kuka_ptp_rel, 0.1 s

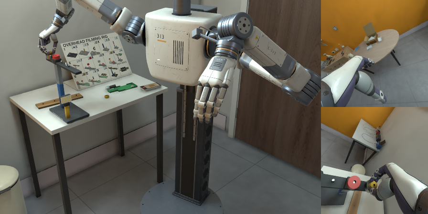R joints 142 39 84 103 93 68 64, 145 -715 314, 0 0 -100, 81 -58 0, 17, tips 13 29 124, 24 56 124, 7 64 126, -10 43 56, -22 42 51. L joints 69 64 -33 112 70 -99 35, 520 348 433, 0 0 -100, -100 0 0, 96, tips 15 12 123, 21 -106 124, 4 -106 125, -13 -107 122, -28 -104 102. Torso joints 712. Base. Camera 1275 678 841, -76 -48 -45, -54 84 0

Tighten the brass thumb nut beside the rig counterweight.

R: PTP_REL {A1 -0.01, A2 -0.08, A3 -0.01, A4 0.05, A5 -0.01, A6 0.00, A7 0.02}
R: GRIP(22.3)
R: SET_thumb({thumb_x -0.3, thumb_y -2.7, thumb_z 0.2})
R: SET_index({index_x 0.0, index_y 2.6, index_z 0.3})
R: SET_middle({middle_x -0.7, middle_y 2.5, middle_z 0.3})
L: PTP_REL {A1 -0.04, A2 0.03, A3 0.01, A4 -0.05, A5 0.01, A6 0.06, A7 -0.05}
